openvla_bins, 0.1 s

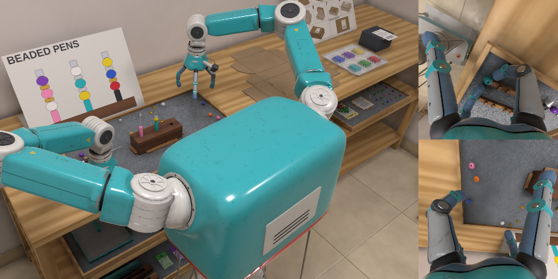R -49 -194 1435, -5 76 65, -100 -4 -3, 99, tips 0 -57 123, 93 0 111, 0 56 123, -92 0 112. L -305 143 1205, -5 76 64, -92 21 -32, 24, tips 0 19 111, 92 0 112, 0 -19 111, -93 0 111. Base. Camera 930, 6 -76 -65

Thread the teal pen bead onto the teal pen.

128 128 128 128 128 128 174 128 130 128 128 128 128 128 125 128 128 128 128 128 129 128 128 128 127 48 128 128 128 128 128 128 128 128 128 128 128 128 128 128 128
